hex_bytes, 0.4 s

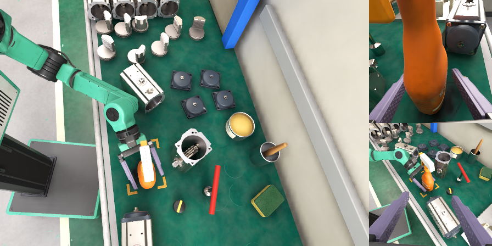R -88 436 -102, 33 66 67, 88 4 -47, 80. L 2 735 96, 42 50 -76, -88 0 -48, 80. Camera 770, 15 92 36, 99 -16 0

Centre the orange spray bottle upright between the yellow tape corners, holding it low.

8008008008008008000008038007F37FE7F88026C3
